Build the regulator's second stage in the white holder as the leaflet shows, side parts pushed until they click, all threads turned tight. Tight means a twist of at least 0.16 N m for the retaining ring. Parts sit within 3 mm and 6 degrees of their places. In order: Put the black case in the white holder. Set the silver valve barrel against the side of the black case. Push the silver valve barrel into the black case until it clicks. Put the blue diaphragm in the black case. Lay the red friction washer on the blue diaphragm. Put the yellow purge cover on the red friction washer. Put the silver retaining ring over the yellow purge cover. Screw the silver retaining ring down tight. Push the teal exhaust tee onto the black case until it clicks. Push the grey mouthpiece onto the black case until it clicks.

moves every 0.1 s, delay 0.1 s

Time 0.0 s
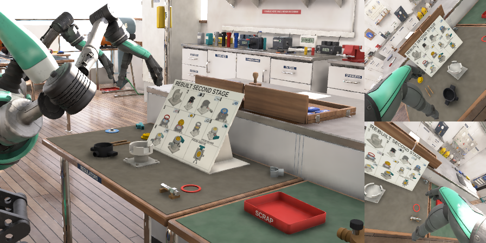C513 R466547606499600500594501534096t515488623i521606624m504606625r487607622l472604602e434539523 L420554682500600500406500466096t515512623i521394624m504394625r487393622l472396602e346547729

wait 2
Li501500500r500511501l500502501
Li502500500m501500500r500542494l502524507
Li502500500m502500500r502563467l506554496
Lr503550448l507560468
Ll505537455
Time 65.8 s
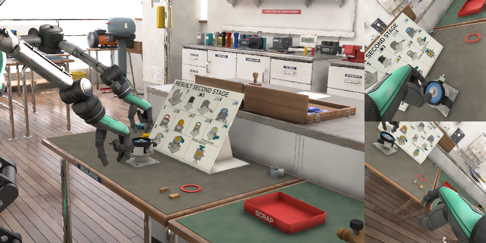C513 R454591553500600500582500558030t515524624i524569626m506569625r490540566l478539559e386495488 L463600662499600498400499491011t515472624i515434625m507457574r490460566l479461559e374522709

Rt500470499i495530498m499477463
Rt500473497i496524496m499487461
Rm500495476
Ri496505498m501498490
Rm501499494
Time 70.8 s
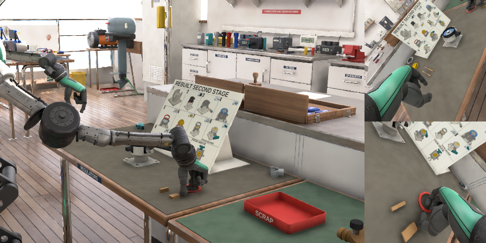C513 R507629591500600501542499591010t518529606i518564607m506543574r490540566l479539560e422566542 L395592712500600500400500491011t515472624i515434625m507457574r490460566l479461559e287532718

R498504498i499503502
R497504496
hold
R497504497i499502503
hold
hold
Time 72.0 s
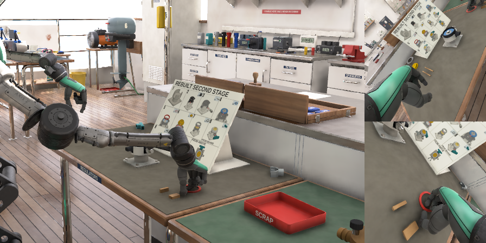C513 R506629591500600501542499591004t518533607i518561607m506543574r490540566l479539560e422567540 L395592712500600500400500491011t515472624i515434625m507457574r490460566l479461560e287532718

Rt499501500i500496501
R499504498t499502500i500496501
Rt500503500i501496501
Rt500503500i500495501
Rt500503500
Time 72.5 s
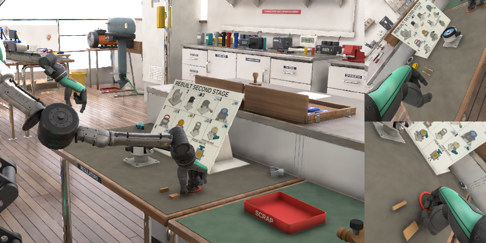C513 R506629591500600501542499591000t517536607i519556607m506543574r490540566l479539560e422566540 L395592712500600500400500491011t515472624i515434625m507457574r490460566l479461560e287532718

Rt500503499i500496500
Rt500500498i500499499r500500499l500500499
Rt501502498i501497498m500500497r500500497l500500497
Rt501502498l501500497
Rt501503499m500500497r500500497
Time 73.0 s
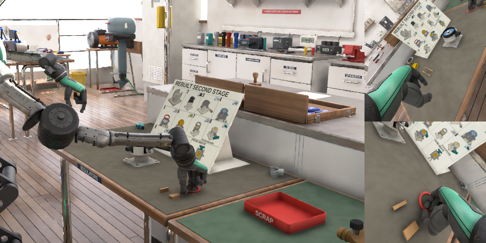C513 R506630591500600501542499591000t518537606i519554607m506543573r490540564l478539558e422566540 L395592712500600500400500491011t515472624i515434625m507457574r490460566l479461559e287532718

Rt500503499i500497499m500500497r500500497l501501498
Rm500500497r500500497l500500498
Rm500500497r500500497l500500498
Rm500500497r500500497l500500498
R499503498
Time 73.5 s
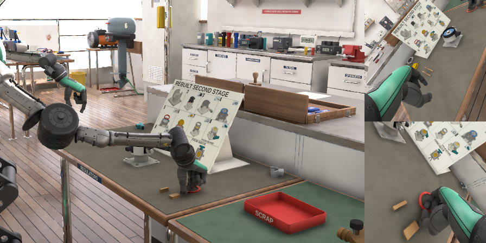C513 R506629591500600501542499591000t518537606i519554607m506544568r490540560l479540555e422566540 L395592712500600500400500491011t515472624i515434625m507457574r490460566l479461560e287532718

R499501498m500500497r500501498l500501498
R499497498
R499486499
R498474502m500501499r499502499l500501499
R491469514499500500500
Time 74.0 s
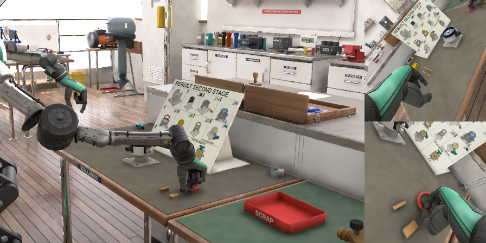C513 R506626590500600500542500591000t518537606i519554607m506544564r490541558l478541552e421566539 L396592712500600500400500491011t515472624i515434625m507457574r490460566l479461560e287532718

R482471526
R475477538498500501500
R473482542497500501500
R471486545497500502500
R471487545497500502500e502501511
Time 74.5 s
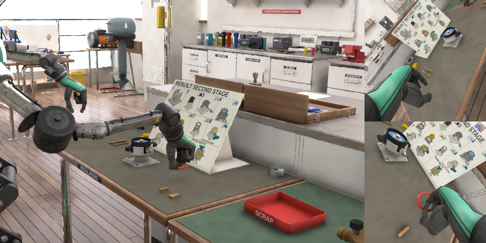C513 R496614606499600497542503591000t518537606i519554607m507545564r490542557l478541552e420567536 L396592712500600500400500491011t515472624i515434625m507457574r490460566l479461559e287532718

R471486545
R471486544498500501500
R470485545498500501500
R470486545497501501500
R470486545497500501500
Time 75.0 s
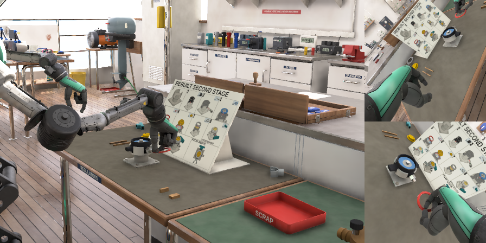C513 R481608628496600492542508590000t518537606i519554607m507545564r490542557l478541552e421568544 L396592712500600500400500491011t515472624i515434625m507457574r490460566l479461560e287532718

R471486544497500501500
R471487544497500501500
R471487544498500501500
R473492540498500501500
R478498533498500501500
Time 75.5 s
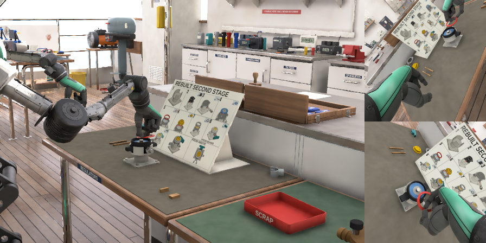C513 R466601650494599488542513590000t518537606i519554607m507545564r490542557l478541552e422567559 L396592712500600500400500491011t515472624i515434625m507457574r490460566l479461560e287532718

R487505520
R494508508
hold
R500502499
hold
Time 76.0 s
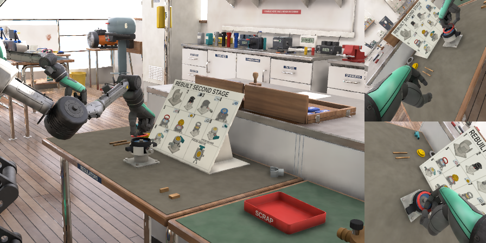C513 R461604657494599486542515590000t518537606i519554607m507545564r490542557l478541552e420567567 L396592712500600500400500491011t515472624i515434625m507457574r490460566l479461559e287532718

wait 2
R501500501
R501501502
R502501503
R502502503
R501503502
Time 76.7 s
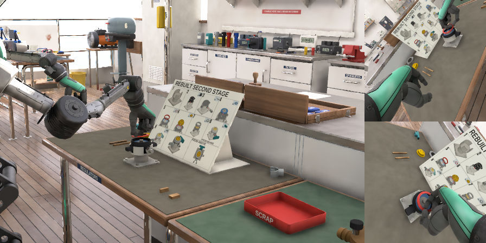C513 R462604658493599486542515590000t518537606i519554607m507545564r490542557l478541552e420567567 L396592712500600500400500491011t515472624i515434625m507457574r490460566l479461560e287532718

R500505500
R500507499
R500508499
R500507500
R499504500
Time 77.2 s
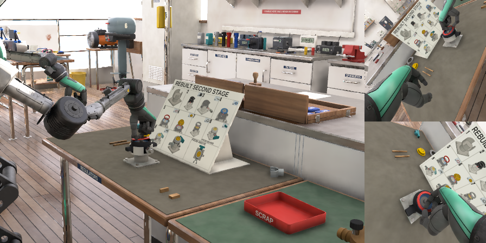C513 R462607658494599486542515590000t518537606i519554607m507545564r490542557l478541552e420567568 L396592712500600500400500491011t515472624i515434625m507457574r490460566l479461559e287532718

R499502500
hold
R500500500i501496498
hold
hold
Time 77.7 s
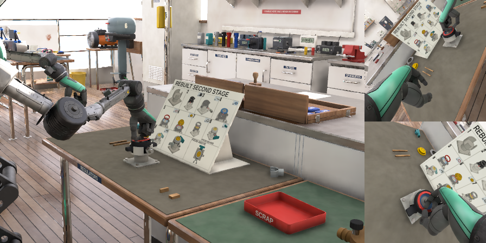C513 R462608658494599486542515590000t518536606i519553607m507545564r490542557l478541552e420568568 L396592712500600500400500491011t515472624i515434625m507457574r490460566l479461559e287532718

Rt500502499i500498499
Rt500500499i500501500
Rt500499500
Rt500498500i500502500
Rt500496500i499506500m500500502r500499502l500499501
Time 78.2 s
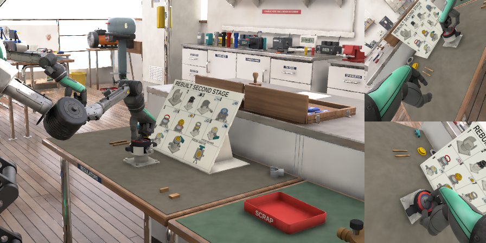C513 R462608658494599486542515590000t518536606i519554607m507545564r490542557l478541552e420568568 L396592712500600500400500491011t515472624i515434625m507457574r490460566l479461560e287532718

Ri499507500m500499506r500500503l500500503
Rt500498500r500500503
Ri499503501r500500502l500500502
R500497500i499502501
R500491500r500499501
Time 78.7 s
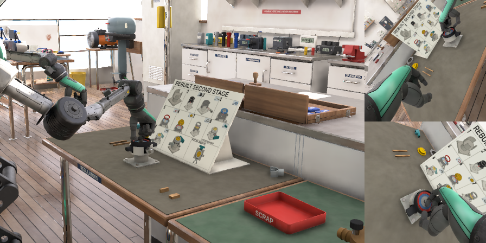C513 R462608658494599486542515590005t517532606i518561607m507543570r490542561l478541555e420568568 L396592712500600500400500491011t515472624i515434625m507457574r490460566l479461560e287532718

R500483500m500500501r500499502l501500501
R500474500m500500502r500499503l501500502
R501474500i500499500m500500502r500499503
R501481500m500500502r500500502l500500502
R500491500m500500502r500500502
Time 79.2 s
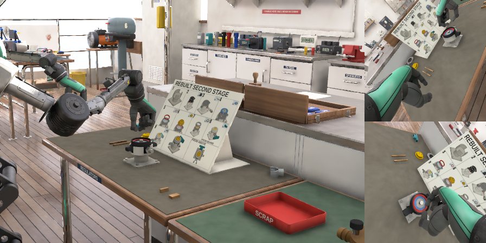C513 R462598658494599486542515590005t517532606i518562608m507543572r490540564l478541557e421565568 L396592712500600500400500491011t515472624i515434625m507457574r490460566l479461560e287532718

Rm500500502r500500502l500499501
hold
hold
Rl501500501
hold
Rl501499501
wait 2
Lt500501500i500498500m499500501
Lt500509502i500488502m499499512
Lt500523502i504474502m498489532
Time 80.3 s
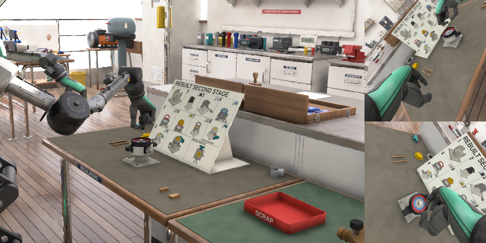C513 R462597658494599486542515590005t517532606i518562608m507543574r490540566l479539559e422564568 L396592712500600500400500491012t515472624i515434625m506457574r490460566l479461559e287532718

Lt500534499i507467499m499460546
Lt501530497i507474497m500441537
Li505485497m502454516
Lt500508498m502473502
hold
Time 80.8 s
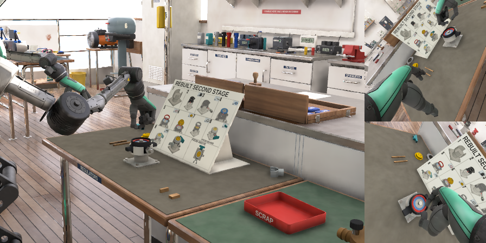C513 R462597658494599486542515590005t517532606i518562608m507543574r490540566l479539559e422564568 L396592712500600500400500491095t515510624i522396625m505403626r490460566l479461559e287532718

hold
R495498498
R488496495e501501492
R478492491
R471490489
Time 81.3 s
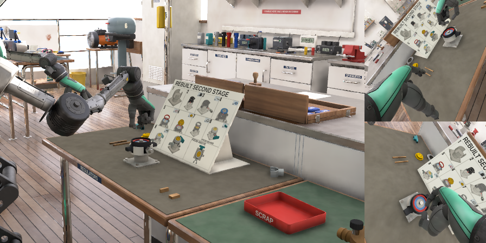C513 R460596657494599486542515590005t517532606i518562608m507543574r490540566l479539559e422565567 L396592712500600500400500491096t515512623i523394624m506394625r490460566l479461559e287532718

R474492491
R484495494
R494498497
hold
hold
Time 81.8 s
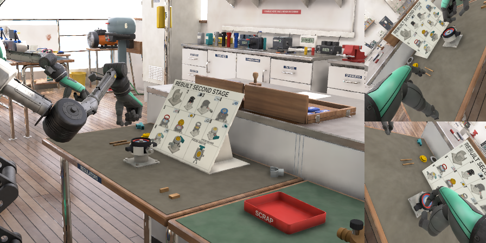C513 R450593654494599486542515590005t517532606i518562608m507543574r490540566l479539559e421567562 L396592712500600500400500491096t515512623i523394624m506394625r490460566l479461559e287532718

hold
hold
B502500501
B506498505
L500500500 B513496510
B520493516
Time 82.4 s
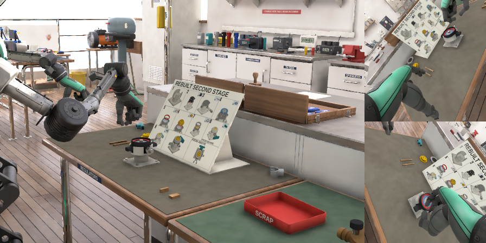C513 R451593655494599486541515590005t517532606i518562608m507543574r490540566l479539559e422567562 L396592713501600500400501490096t515512623i523394624m507394625r490460566l479461560e288532718

B528492520
B533490524
B538489528
B541488531
B543488533
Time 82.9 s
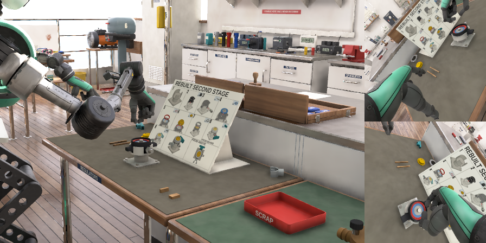C513 R462593665495599485534515593005t517532606i518562608m507543574r490540566l479539559e439567570 L403592719500600500402500483096t515512623i523394624m507394625r490460566l479461560e293532715

B544487533
B543487532
B541488530
B538489528
B534490525
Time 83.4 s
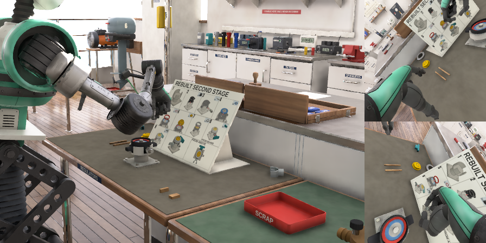C513 R476593681496599485523516596005t517532606i518562608m507543574r490540566l479539559e463567584 L411592728500600500404500472096t515512623i523394624m507394625r490460566l479461559e303532712

B528492521
B521494516
B514496511
B507498506
hold
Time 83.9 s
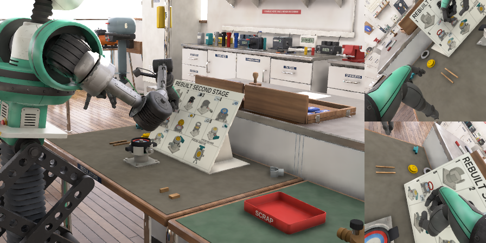C513 R483594691497599485517516597005t517532606i518562608m507543574r490540566l479539559e477567594 L415592734500600500406500466096t515512623i523394624m507394625r490460566l479461559e309532711

hold
hold
hold
hold
R502500494500501500500 L505502501500502500500t500496501i500504501m500505500
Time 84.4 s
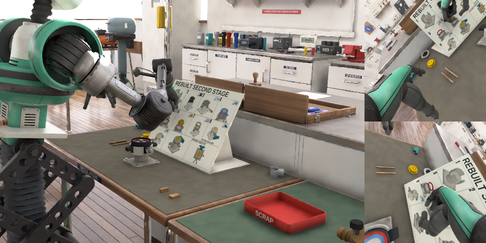C513 R483593691497599485517515597005t517532606i518562608m507543574r490540566l479539559e478567595 L415592734500600500406500466096t515512623i523394624m507394625r490460566l479461560e309532711

R504499485501502500500 L512504503500504500500t500490501i500510501m500510500
R510498468502505500500 L527509507500508500500t500488501i500512501m500512500
R515498454502507500500 L539514511500511500500t500487500i500512500m500512500
R519498444502509500500 L548517513500514500500t500488500i500511500m500512500
R519498441502509500500 L550518513500515500500t500496500i500501500m500502500
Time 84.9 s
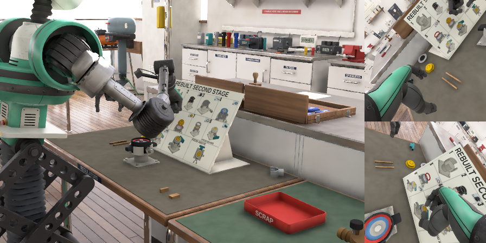C513 R487593678497599488524513596005t517532606i518562608m507543574r490540566l479539559e480570584 L426597737500600500403500478073t515497624i523410626m506409625r490460566l479461560e318528720

R519498439502509499500 L551518513500515500500t500490500i500505500m500505500r500500498l500500498
R518498439502509499500 L550518514500515500500t500497500i500503500r500501500l501500500e563490521
R518497439502510500500 L550518515500515499500t500494500i500503500r500500499l501500500e563496515
R519497439502510500500 L550518515501515499500t500502500r500500501l500500501
R519499439502509500500 L545520512501514499500i500501500
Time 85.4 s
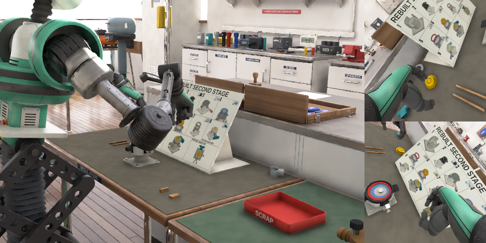C513 R496591648497600493540508591005t517532606i518562608m507543574r490540566l479539559e479570553 L451606744499600499400499504058t515488624i523415626m506415625r490460565l479461559e349523732

R519498439502509499500 L538520510500512499500
R518498440501509499500 L523517506500507499500
R517498443501509499500 L509512502
R514498454501507499500e489436454 L501506501
R508498468501504499500e492444469
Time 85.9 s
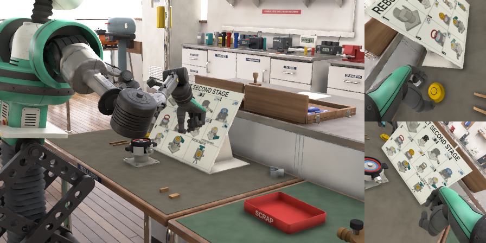C513 R505591619498600497553504584005t517532606i518562608m507543574r490540566l479539559e471553521 L464615747499600500402499517060t515491624i523416626m506415625r490460566l479461559e368530733

R506498477500503499500e488477482
R506500479500503500500e480510488
R507500477500504500500
R508499473501505500500
R510499464501506499500
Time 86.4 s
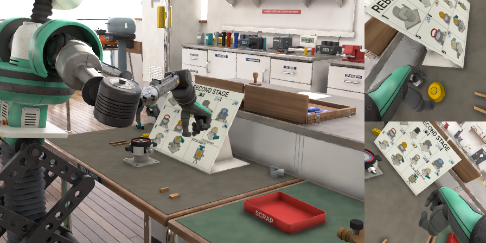C513 R508590608499600499558502581005t517532606i518562608m507543574r490540566l479539559e463545511 L464615747500600500401500517060t515491624i523416626m506415625r490460566l479461559e368530733

R511499460501506499500
R508500468500505499500
R504500483
R502500494
hold
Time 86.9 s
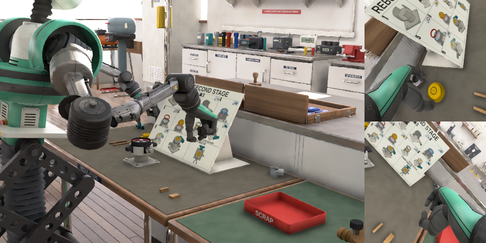C513 R512590594500600500564500577005t517532606i518562608m507543574r490540566l479539559e448556508 L464615747500600500401500517060t515491624i523416626m506415625r490460566l479461559e368531733

hold
hold
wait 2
R499499501 L499500500
hold
hold
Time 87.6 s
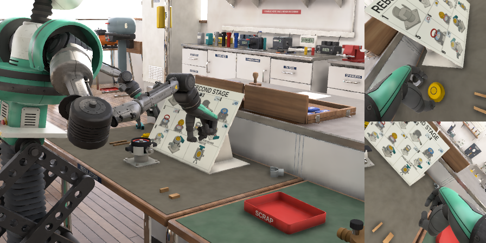C513 R512590594500600500564500577005t517532606i518562608m507543574r490540566l479539559e448556508 L464615747500600500401500517060t515491624i523416626m506415625r490460566l479461559e368530733

hold
L499503499
L499508498
L499515498
L499519499
L500520500
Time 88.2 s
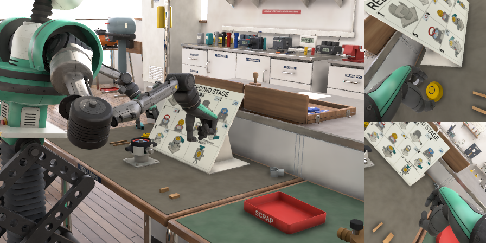C513 R512589594500600500564500577005t517532606i518562608m507543574r490540566l479539559e448556508 L464618747500600500401500517060t515491624i523416626m506415625r490460566l479461559e368532733

L500517500
L500512500
L500507500
hold
L500500500
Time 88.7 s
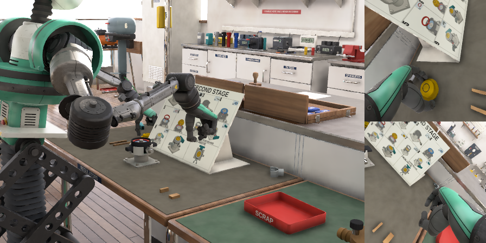C513 R512589594500600500564500577005t517532606i518562608m507543574r490540566l479539559e448556508 L464626747500600500401500517060t515491624i523416626m506415625r490460566l479461559e370536732

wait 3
Lt500495500i501504500m500505500
hold
Lt500495500i500505500m500505500
Lt500496500i500505500m500505500
Lt500496500i500505500m500505500
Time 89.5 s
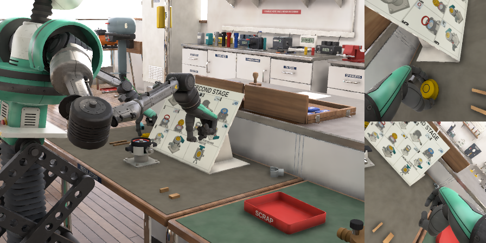C513 R512590594500600500564500577005t517532606i518562608m507543574r490540566l479539559e448556508 L464626747500600500401500517051t515486624i524420626m506420625r490460566l479461559e370536732

Lt500496500i500506500m500505500
Lt500501500i500506500m500499500
Lt500499500i500501500m500501500
Lt500491499i499503499m500504499r500500499l500500499
Lt501483497i499505498m500508498r500500497l501500497
Lt501481497i499508498m500508498
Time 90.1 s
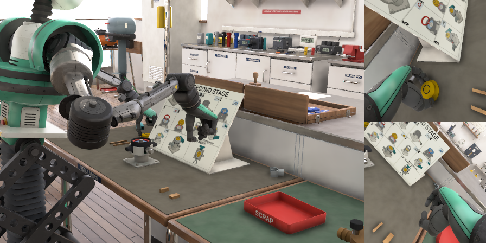C513 R512590594500600500564500577005t517532606i518562608m507543574r490540566l479539559e448556508 L464626747500600500401500517044t515484625i524426626m506425625r490460566l479461559e370536732

Lt501483497i499509499r500500497l501499497
Lt501483497i499510499m500509498r500500497l501500497
Lr500500497l500500498
Lr500500497l500500498
hold
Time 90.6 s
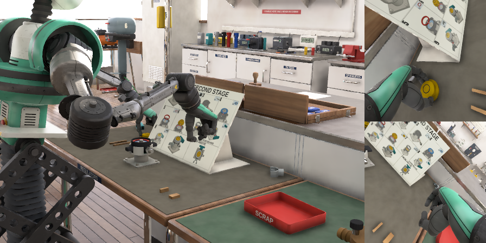C513 R512589594500600500564500577005t517532606i518562608m507543574r490540566l479539559e448556508 L464626747500600500401500517041t515482624i524426626m506426625r491460561l479461555e370536732

Lr500499497l500499498
L500499500
L500495500
L500488499r499499499l500499499e498491502
L500473498500501500500e493482503
L500458495e489476504
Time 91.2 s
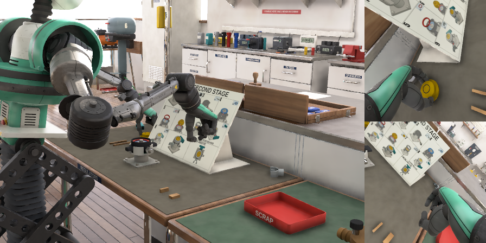C513 R512590594500600500564500577005t517532606i518562608m507543574r490540566l479539559e448556508 L464624747500600500401500517041t515482624i524426626m507426625r490459557l479459552e370535732

R500499500 L499448490500502500500r500499499l500499499e486473504
L500446483500503500500
L500449476500505500500
L500454469499506500500
L500465460499507501500
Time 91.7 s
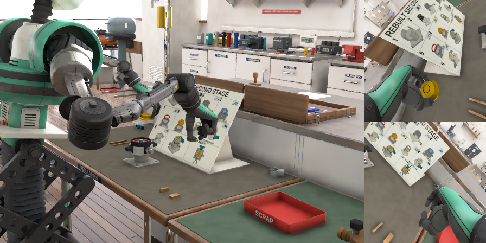C513 R512589594500600500564500577005t517532606i518562608m507543574r490540566l479539559e449556508 L464600741500600501402500521041t515482624i524426626m507426625r490458556l478458551e363523733

L500476452500509501500e496487499
L500487447500510500500e501488499
L500494444499510500500
L500500444499510500500
L501500444500510500500
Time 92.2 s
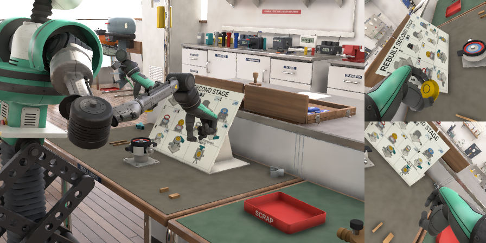C513 R512589594500600500564500577005t517532606i518562608m507543574r490540566l479539559e449556508 L463589717500600500407500536041t515482624i524426626m507426625r490458556l478458551e361517733

L501500444500511500500
L501499444500511500500e520494498
L500501444499510500500e522491497
L500502444499510500500
L500507445500510500500
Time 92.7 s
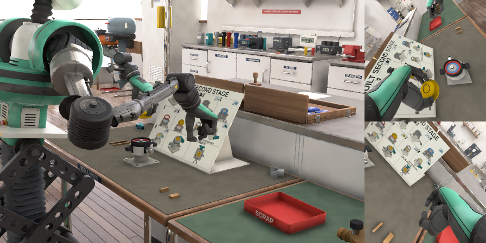C513 R512589594500600500564500577005t517532606i518562608m507543574r490540566l479539559e449556508 L463590689500600500414500552041t515482624i524426626m507426625r490458556l478458551e369515732

L500513447500510500500
L500522456500508500500
L500528467499506500500
L500525482e517508496
L500516493e510504497
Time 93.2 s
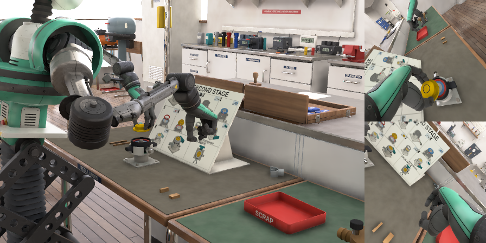C513 R512589594500600500564500577005t517532606i518562608m507543574r490540566l479539559e449556508 L463598666500600500423499564041t515482624i524426626m507426625r490458556l478458551e384516729

hold
hold
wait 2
L500500500
Lt502483497r500499500
hold
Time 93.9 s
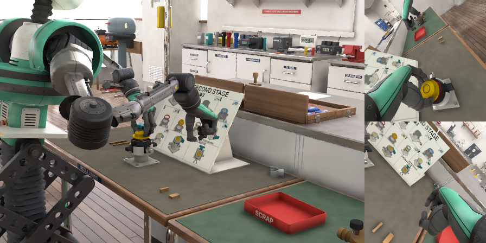C513 R512589594500600500564500577005t517532606i518562608m507543574r490540566l479539559e449556508 L463602664500600500424500564041t515482624i524426626m507426625r490458556l478458551e386517729

hold
L499500499501500499500
L498501497
L498503497
L499506499
